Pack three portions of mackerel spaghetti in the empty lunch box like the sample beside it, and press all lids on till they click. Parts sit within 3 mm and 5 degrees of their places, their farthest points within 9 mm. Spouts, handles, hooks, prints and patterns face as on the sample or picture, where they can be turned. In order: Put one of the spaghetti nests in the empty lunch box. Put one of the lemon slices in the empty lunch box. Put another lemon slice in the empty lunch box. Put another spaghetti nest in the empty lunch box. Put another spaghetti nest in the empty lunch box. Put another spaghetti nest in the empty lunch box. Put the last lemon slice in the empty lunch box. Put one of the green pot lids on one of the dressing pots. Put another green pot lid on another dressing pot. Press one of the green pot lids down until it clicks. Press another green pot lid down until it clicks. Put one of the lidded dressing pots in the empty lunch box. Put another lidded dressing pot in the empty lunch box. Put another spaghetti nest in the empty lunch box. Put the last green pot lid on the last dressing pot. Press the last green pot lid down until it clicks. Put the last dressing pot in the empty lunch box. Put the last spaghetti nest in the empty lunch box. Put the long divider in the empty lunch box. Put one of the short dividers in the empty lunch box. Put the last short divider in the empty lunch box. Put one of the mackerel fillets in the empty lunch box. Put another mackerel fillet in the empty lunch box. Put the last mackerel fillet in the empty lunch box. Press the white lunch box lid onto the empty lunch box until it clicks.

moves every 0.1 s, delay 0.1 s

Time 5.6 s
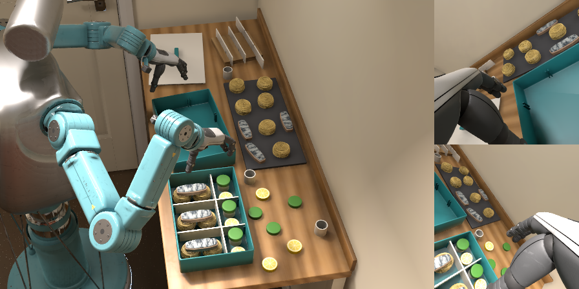C544 R498776522497600507583499556096t515488623i521606624m504606625e445777465 L464802629500600500417500445096t515512623i521394624m504394625e404785669

R522513513504499501500e511506508
R523514514504500501500e512505509
R524516515503500501500e512504509
R525518515e513504510
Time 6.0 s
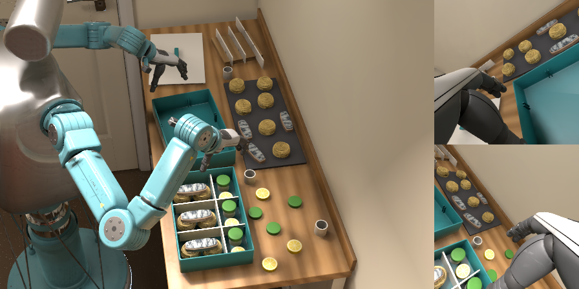C544 R507782528494599513582497557096t515488623i521606624m504606625e450779468 L464802629500600500417500445096t515512623i521394624m504394625e404785669

R525519515501500500500e513503510
R524520514e513501510
R524520513500500500500e511502509
R523520511498500499500e512500510
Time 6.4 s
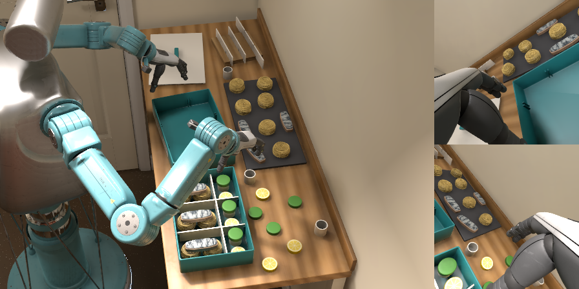C544 R518790534493599514582497557096t515488623i521606624m504606625e455779472 L464802629500600500417500445096t515512623i521394624m504394625e404785669

R522520510e511499509
R521520508497501498500e510499508
R520519506496501498500e510497508
R518517504496501498500e508497507
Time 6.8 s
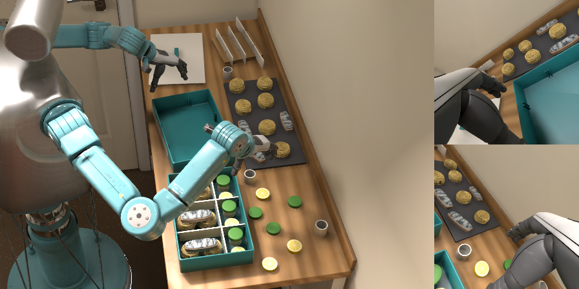C544 R528798538494599511582498557096t515488623i521606624m504606625e460779476 L464802629500600500417500445096t515512623i521394624m504394625e404785669

R516515502496501498500e507497506
R514515501496500498500e506497505
R513513499496500498500e505497504
R511510499497501498500e503496502
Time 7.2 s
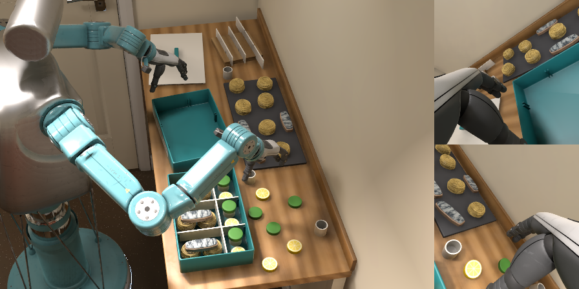C544 R535805539497600505583500556096t515488623i521606624m504606625e464777479 L464802629500600500417500445096t515512623i521394624m504394625e404785669

R509508498498501498500e503497502
R507506498498500498500e502498501
R504504499e501497500
R502501500499500500500
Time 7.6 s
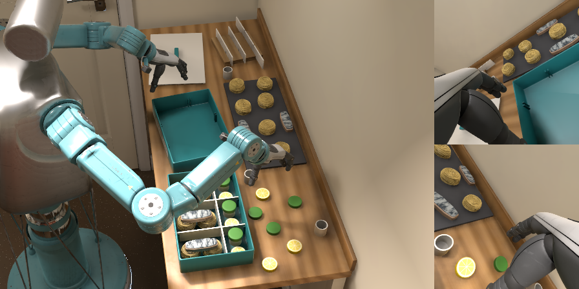C544 R539809538500600501583500556096t515488623i521606624m504606625e465776480 L464802629500600500417500445096t515512623i521394624m504394625e404785669

hold
hold
hold
R501503502500497500500t500504501i500496501m500496500 L502503511500496500500t500496501i500504501m500504500e497495508
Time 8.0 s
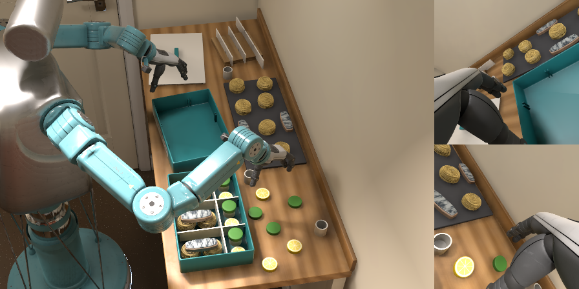C544 R540809538500600500583500556096t515488623i521606624m504606625e465776480 L464802629500600500417500445096t515512623i521394624m504394625e404785669

R503505505500494499500t500510501i500490501m500490500 L505505524500492500500t500490501i500510501m500510500e494488516
R506507508500491500500t500511501i500488501m500488500 L510509540500488500500t500489501i500512501m500512500e490480524
R507509510500489500500t500512500i500488500m500488500 L513511551500484500500t500488500i500512500m500512500e487472528
R506510510500489500500t500512500i500489500m500488500 L514513559500481500500t500497500i500499500m500501500e486477524
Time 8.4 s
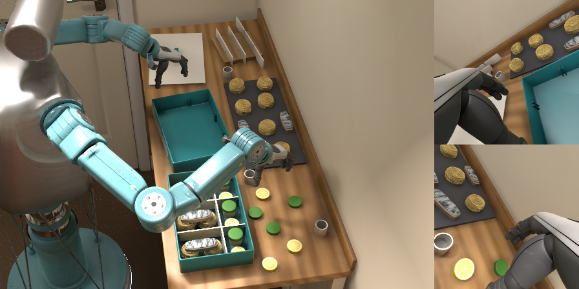C544 R541811540500600500578500562086t515496624i521596626m504598625e467778482 L466804639500600500423500436086t515504624i521404626m504402625e402780675

R505509509500490500500t500512500i500489500m500488500 L514513563500480500500t500484501i500509501m500505500e488490516
R505506507500492500500t500507500i500497500m500498500 L514513563500480500500t500497500i500502500m500502500e492499509
R504505505500494499500t501524498i500486499m500493499 L514513561500480499500t500497500i500503500m500505500e496501504
R502503503t500503500i500497500m500496500 L513512554500483499500i500500499m500504500e499500501
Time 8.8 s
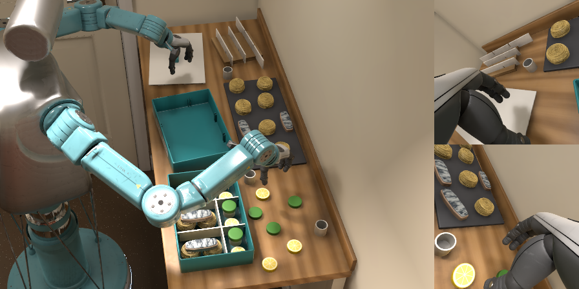C544 R543814544500600500568500573060t515509624i521584626m504585625e470782488 L472810665499600500445499417067t515492625i521412626m504408625e397774682

R500501501500499500500t501515498i500489499m500492499 L511510545501486500500t500485499i500508500m500506500
R500500500t499492500i500503500m500498500 L508507534501489500500t502465494i499522498m500511498
Ri500503500 L506505523501492499500t500498500i500502500m500501500
L503503512t500513500i500493499m500497500
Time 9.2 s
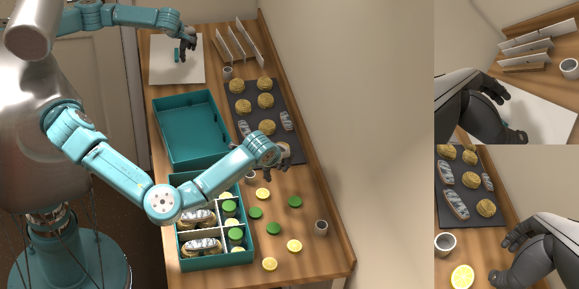C544 R544815545500600500566500575041t516522623i521576625m504580625e470783489 L477814685499600499465499407049t516481624i521419626m504415625e398774682

Lt499523502i501487500
L500500500500500500500
hold
B500500499
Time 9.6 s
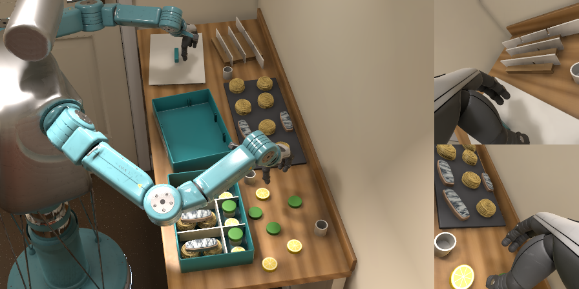C544 R544815545500600500566500575052t515513624i521581625m504580625e470783489 L478815688500600500468500405065t515493625i521413625m504413625e398774681

B503500492
B508501478
B514501462
B520501449
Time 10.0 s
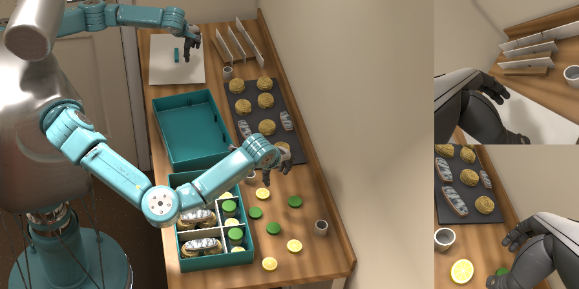C544 R544815540501600500568500573053t515513624i521581625m504580625e469783486 L482815686500600500465500406067t515494625i521412625m504412625e403774681

B523501439
B525502433
B525502432
B524501435
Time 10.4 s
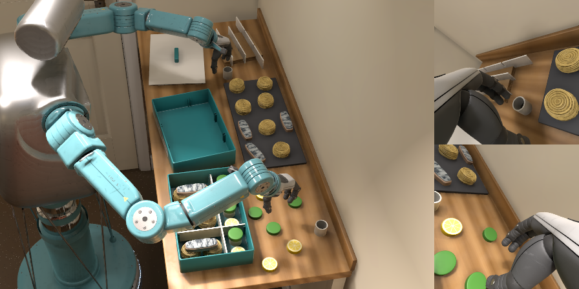C544 R544815513500600500580500560053t515513624i521581625m504580625e460783474 L509815668500600500449500414067t515494625i521412625m504412625e430774678

B522501441
L500500499 B518501451
B513501464
B508501479
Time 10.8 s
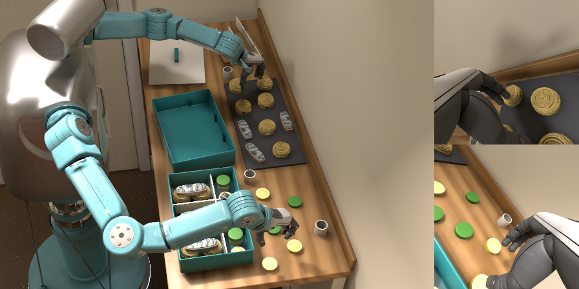C544 R539815487500600500590500544053t515513624i521581625m504580625e449783463 L533815645500600500434500425067t515494625i521412625m504412625e457774669

hold
hold
hold
hold
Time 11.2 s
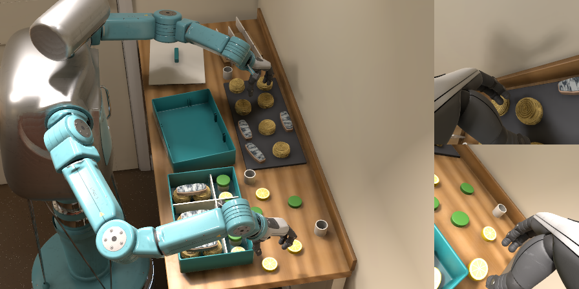C544 R537815482500600500591500541053t515513624i521581625m504580625e447783462 L537815640500600500431500427067t515494625i521412625m504412625e462774667

hold
hold
hold
R500508500500497500500 L504505501
R500516501500494500500 L509510503
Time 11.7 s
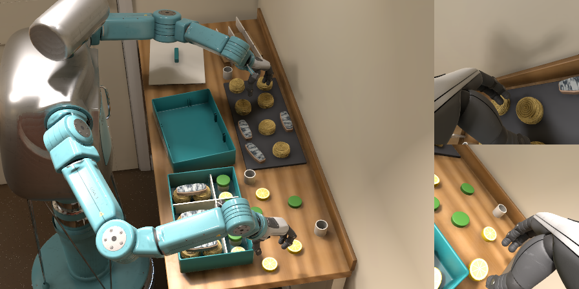C544 R537815482500600500591500541053t515513624i521581625m504580625e447783462 L537815640500600500431500427067t515494625i521412625m504412625e462774667

R500523501500491500500 L512513503
R500526501500490500500 L513514503
R500526501500490500500 L511512503
R500523501500491500500 L508509503
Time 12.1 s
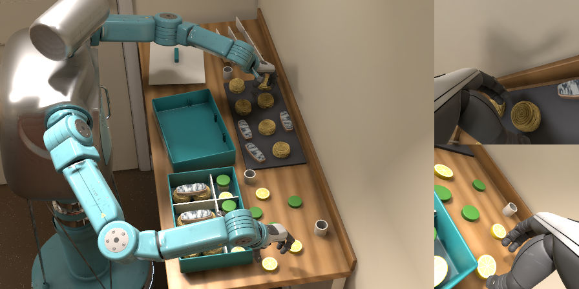C544 R537824482500600500586500551053t515513624i521581625m504580625e447786463 L541820641500600500431500427067t515494625i521412625m504412625e463775663

R500519501500492500500 L505505502
R500516501500494500500
R500512500500496500500
R500509501500497500500
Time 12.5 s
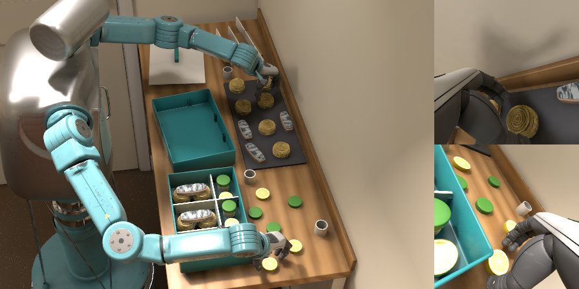C544 R537833482500600500579500561053t515513624i521581625m504580625e449789466 L544823642500600500431500427067t515494625i521412625m504412625e463776661

R500505500500498500500
hold
hold
hold
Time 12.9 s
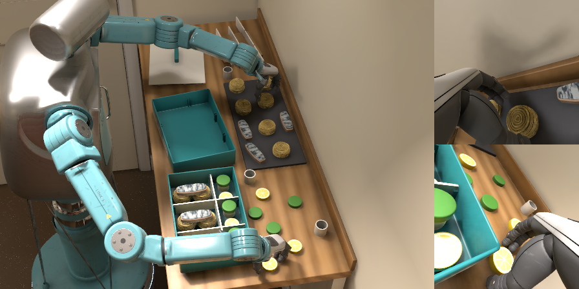C544 R537835482500600500577500563053t515513624i521581625m504580625e449790467 L544823642500600500431500427067t515494625i521412625m504412625e463776661

L500502500
L500504500
L500505500500499500500
L500506500
L500506500
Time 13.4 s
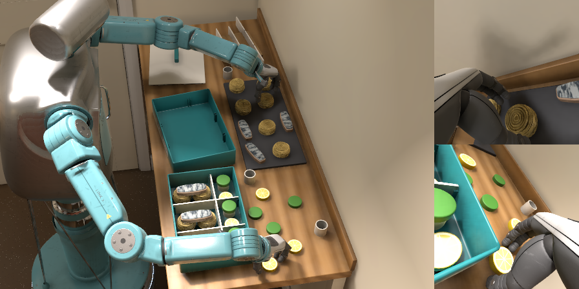C544 R537835482500600500577500563053t515513624i521581625m504580625e449790467 L544824642500600500432500427067t515494625i521412625m504412625e463777661

L500506500
L500505500
L500506500
L500506500
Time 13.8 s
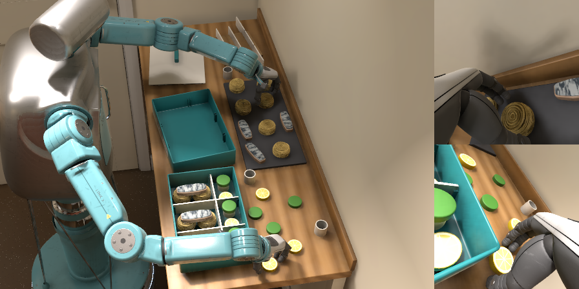C544 R537835482500600500577500563053t515513624i521581625m504580625e449790467 L544826642500600500432500427067t515494625i521412625m504412625e463778660

L500506500
L500506500
L500506500
L500506500
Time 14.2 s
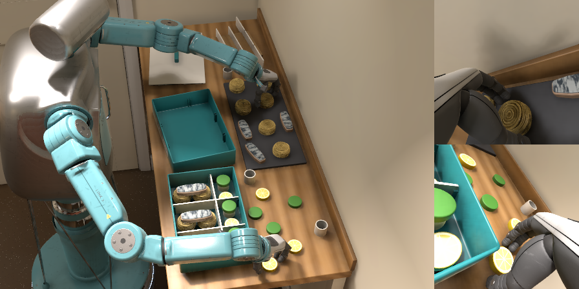C544 R537835482500600500577500563053t515513624i521581625m504580625e449790467 L544829642500600500432500427067t515494625i521412625m504412625e463779660

L500504500
hold
hold
hold
R500500501e500492496
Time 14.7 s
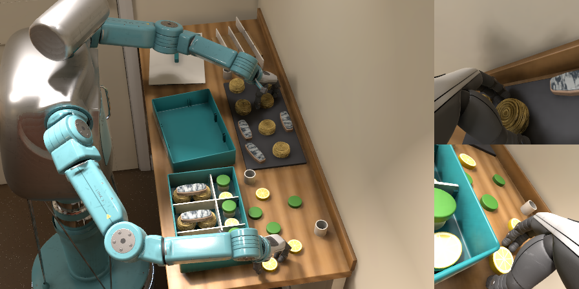C544 R537835482500600500577500563053t515513624i521581625m504580625e449790467 L544831642500600500432500427067t515494625i521412625m504412625e462780660

Re500486493
R500500500e500483492
Re501484493
Re501484494
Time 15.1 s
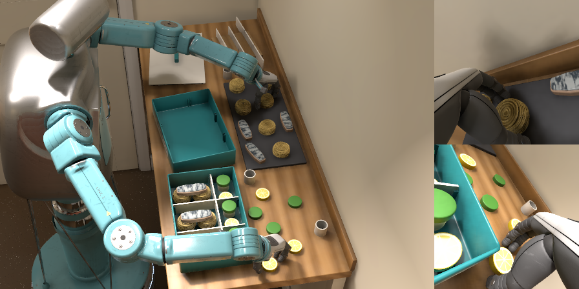C544 R537835483500600500577500563053t515513624i521581625m504580625e449785464 L544831642500600500432500427067t515494625i521412625m504412625e462780660

Re501484495
Re502485496
Re502488497
Re502489498
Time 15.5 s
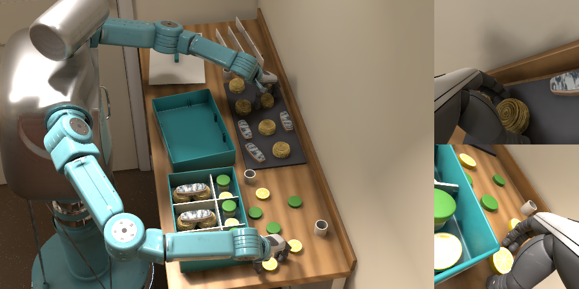C544 R537835483500600500577500563053t515513624i521581625m504580625e450779462 L544831642500600500432500427067t515494625i521412625m504412625e462780660

Re502487498
hold
hold
hold
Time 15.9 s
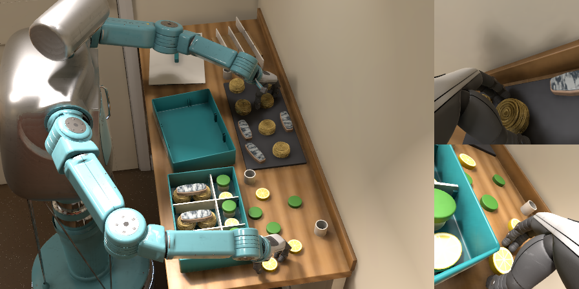C544 R537835483500600500577500563053t515513624i521581625m504580625e450774461 L544831642500600500432500427067t515494625i521412625m504412625e462780660

hold
Rt500504500i500497500m500497500 Lt500497500i500505500m500503500
Rt500510500i500491500m500492500 Lt500491500i500510500m500509500
Rt500502500i500498500m500498500 Lt500488500i500512500m500512500
Rt501505500i500497500m500499500 Lt500490500i500505500m500506500
Rt501508499i500495499m500498500 Lt500502500i499500500m500505500
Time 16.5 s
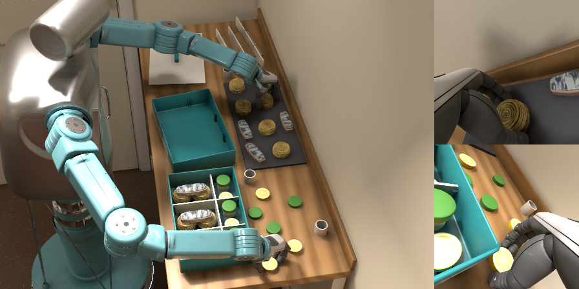C544 R537835483500600500577500563041t515519624i521575625m504575625e450774461 L544831642500600500432500427053t515488625i521421625m504420625e462780660

Rt501511499i500493499 Lt500499500i500502500m500499500
Lt500495500i500505500m500501500
Rt500508499i500494500m500497500 Lt500488499i500507500m500502500
R500497500i500493499m500496499 L500499500m500503499
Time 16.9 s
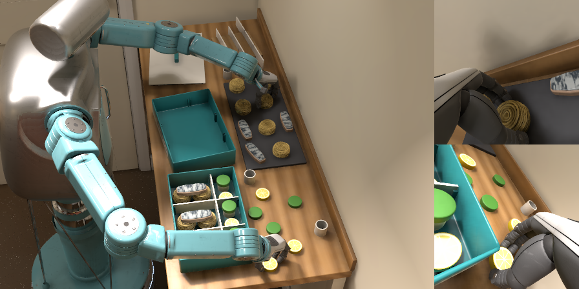C544 R537835483500600500577500563037t515523624i521574625m504575625e450774461 L544831642500600500432500427051t515488625i521422625m504421625e462780660

R500487499t500508498 L499493499t501489498i499508499m500505499
R500474500499500501500t501509498m500495499 L498486498t501489499i499509499
R498461503499499501500 L496479495
R496455508 L492477492500501500500i500508499
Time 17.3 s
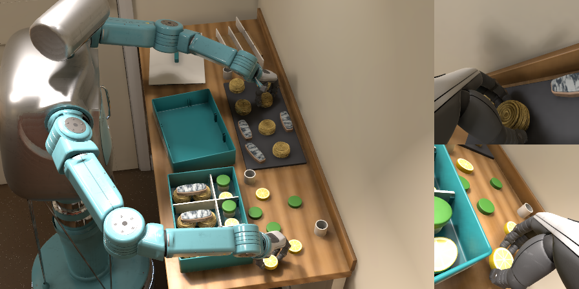C544 R537830482500600500577501563035t515523624i521572625m504573625e450772461 L543828641500600500432500427048t515486624i521423626m504422625e463779660

R493460516500498500500 L488477487e501490506
R489470526500496500500 L484479482500501500500e501491504
R485481538501494500500 L480482477500502500500e501494502
R480490547501494500500 L477484475
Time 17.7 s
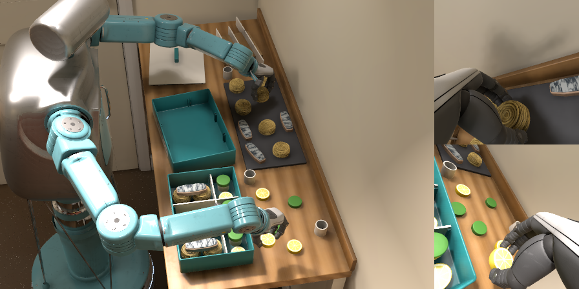C544 R534813489500600499575501566035t515523624i521572625m504573625e448767459 L539818636500600500431500428048t515486625i521423626m504423625e463775663

R476497556500492500500 L476486474500502501500
R474500561500491500500e504499502 L477488474500502501500e502494497
R474501563501491500500e509500505 L480491477e503489497
R474501563501491501500e514503509 L484492481500501500500e503487498
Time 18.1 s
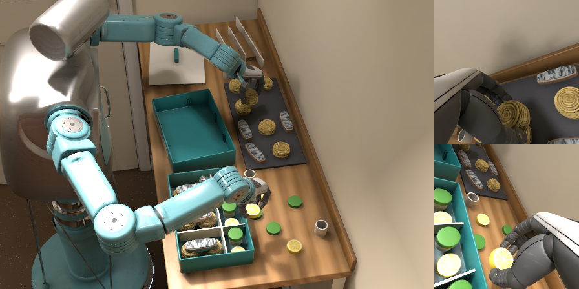C544 R524811512500600499567501574035t515523624i521572625m504573625e448767459 L529812625500600500429500430048t515486625i521423626m504423625e463774663

R473502563500491501500e519505513 L487494486e502489498
R473502563500491500500e522506516 L491496490500501501500e501492498
R473502563501491500500e526507522 L495498495
R474502563501491500500e529508526
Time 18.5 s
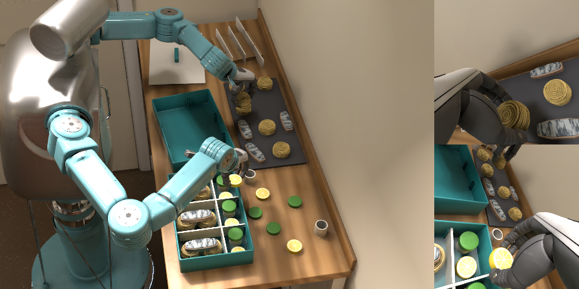C544 R513811539500600499557501582034t515523624i521572625m504573625e455768464 L523809618500600500428500431048t515486625i521423626m504423625e464769662

R474501563501491500500e531508531
R475503560500492500500e530508535
R478508552500493500500e525509534
R481515543501494500500
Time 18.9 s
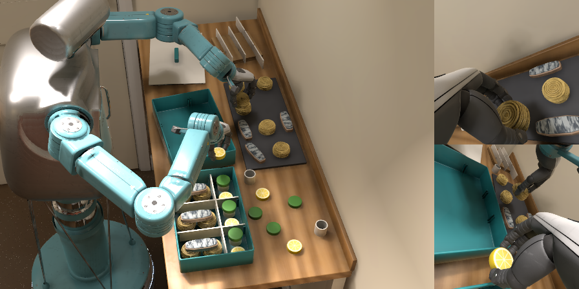C544 R502812566500600499546501589034t515523624i521572625m504573625e468772477 L522809618500600500428500431048t515486625i521423626m504423625e464769662

R487524531501495500500
R492530521500497500500
R495529511500498500500
R497523505
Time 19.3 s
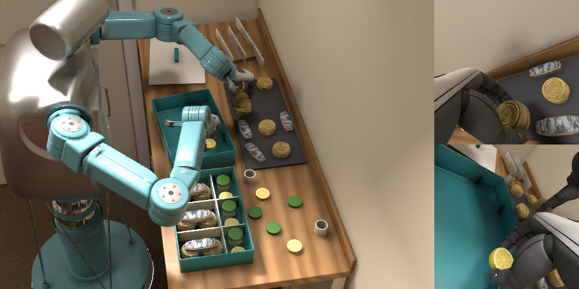C544 R496822581500600499539501592034t515523624i521572625m504573625e474778487 L522809618500600500428500431048t515486625i521423626m504423625e464769662

R499512501
R500504500
hold
hold
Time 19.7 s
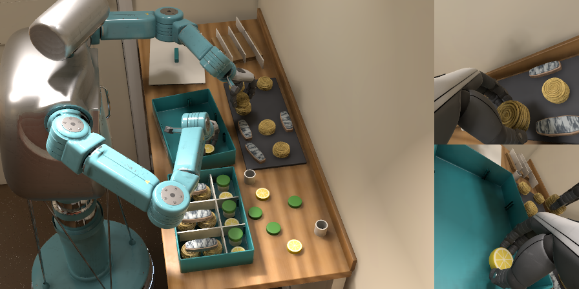C544 R495828582500600499539501592034t515523624i521572625m504573625e473781488 L522809618500600500428500431048t515486625i521423626m504423625e464769662

R501506499501500500500
R501513499503499500500
R500514499503499499500
R500510499502499499500
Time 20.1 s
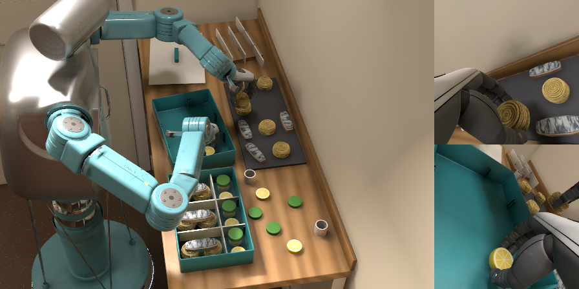C544 R495831582500600502538498593034t515523624i521572625m504573625e472783488 L522809618500600500428500431048t515486625i521423626m504423625e464769662

R499505500
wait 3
Rt500505500i500497500m500498500
R501500500t500501500i500499500m500499500
Rt500499500i500501500m500501500
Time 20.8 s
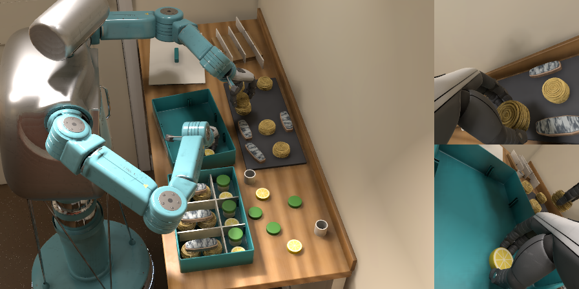C544 R495833582501600503537497593035t515523624i521572625m504573625e471785487 L522809618500600500428500431048t515486625i521423626m504423625e464769662

R500500500t500499500i500502500m500502500
Rt500498500i500503500m500503500
Rt500498500i500503500m500503500
Rt500495500i500504500m500504500
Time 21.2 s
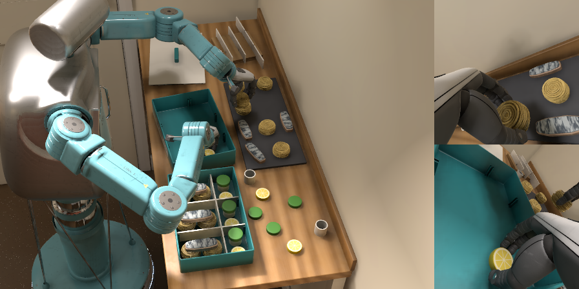C544 R495833582501600503537497593039t515521624i522575625m504575625e471785487 L522809618500600500428500431048t515486625i521423626m504423625e464769662

Rt500495500
hold
Rt500497500
hold
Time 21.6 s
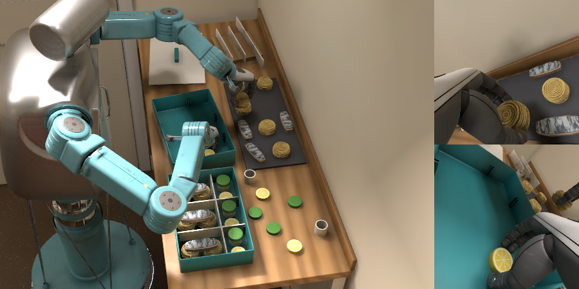C544 R495833582501600503537497593048t515516624i522578625m504579625e471785487 L522809618500600500428500431048t515486625i521423626m504423625e464769662

hold
R500501500
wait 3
R498497502500498500500
R494494504499496500500
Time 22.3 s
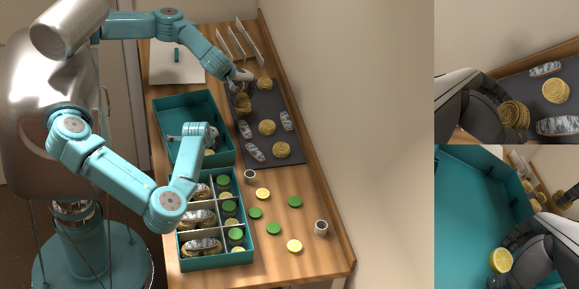C544 R495834582501600503537497593049t515515624i522578625m504579625e471785487 L522809618500600500428500431048t515486625i521423626m504423625e464769662

R489492506498494501500
R486492507498492501500
R487493507499492500500
R491496506499494500500
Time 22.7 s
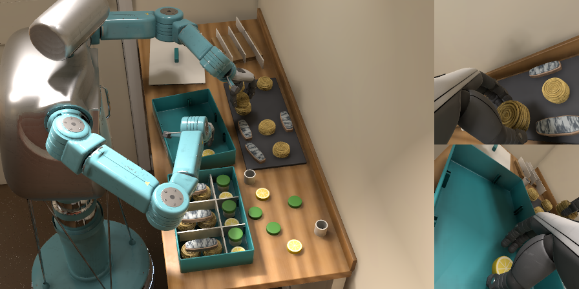C544 R491831584500600501529499596049t515515624i522578625m504579625e473783489 L522809618500600500428500431048t515486625i521423626m504423625e464769662

R494499503499496501500
hold
hold
hold
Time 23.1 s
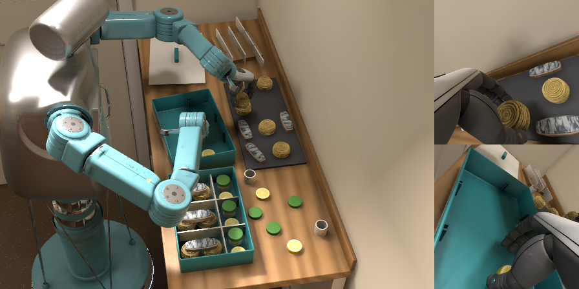C544 R488830585500600500523500597049t515515624i522578625m504579625e474783490 L522809618500600500428500431048t515486625i521423626m504423625e464769662

Rt500506500i499494500m500494500
Rt500512500i499489500m500489500
Rt500512500i500488500m500488500
Rt500511500i500490500m500489500
Rt500503500i500495500m500494500
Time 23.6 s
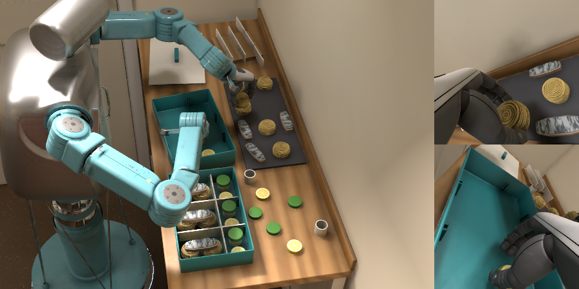C544 R488830585499600500523500597031t515524624i521569625m504570626e474783490 L522809618500600500428500431048t515486625i521423626m504423625e464769662

Rt500503500i500497500
Rt500501500
Rt501505499i500496499m500498499
R500504501t501500500i500499500m500499500
R500511501t500504499i500497499m500498499
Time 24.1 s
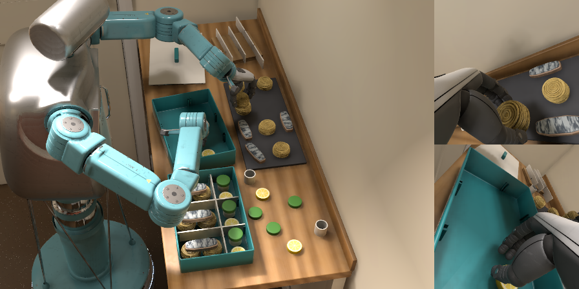C544 R488830585499600500523500597019t515529624i521563625m504564625e474783490 L522809618500600500428500431048t515486625i521423626m504423625e464769662

R502513500500500499500t500500501i500502500m500501500
R505507499e500499499
R508501498i500502501
R510499497
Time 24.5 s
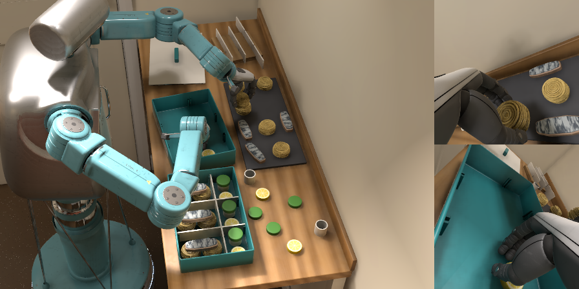C544 R489834585500600500523500597017t515531625i521563625m504563625e473784490 L522809618500600500428500431048t515486625i521423626m504423625e464769662

R510500497
R510500497
R510500497
R509500498
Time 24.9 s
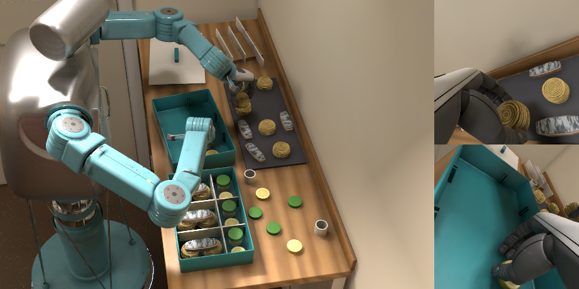C544 R493834584500600500523500597018t515530625i521563626m504564625e474783490 L522809618500600500428500431048t515486625i521423626m504423625e464769662

R508500498
R508500499 Lt502489499i499508499m500503500
R507500499
R506500499
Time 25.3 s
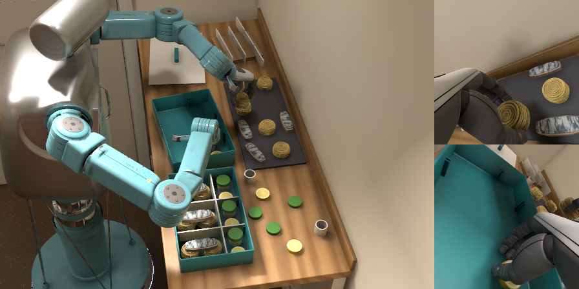C544 R497834583500600500523500597018t515530625i521563626m504564625e474783490 L522809618500600500428500431048t515486625i521423626m504423625e464769662

R505500499
R505500499
R504500499
R503500499
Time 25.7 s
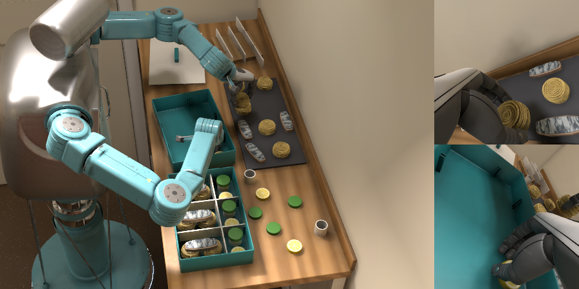C544 R499834583500600500523500597018t515530625i521563626m504564625e474782491 L522809618500600500428500431048t516486625i521423626m504423626e464769662

R502500499
Lt500489499
hold
hold
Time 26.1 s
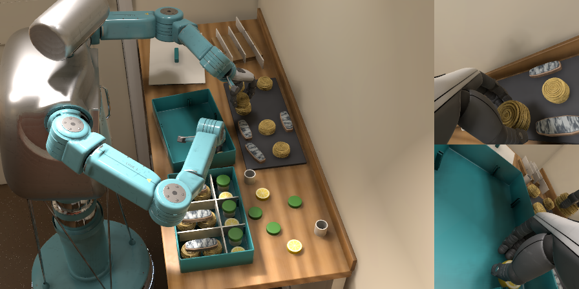C544 R500834582500600500523500597018t515530625i521563626m504564625e474782491 L522809618500600500428500431048t516486625i521423626m504423626e464769662

R496498501t500495499i500504499m500504500
R493494502t500490499i500510499m500510500
R495485501t500485500i500515500m500515500
R498475500t500486500i500514500m500514500 Lt499489499
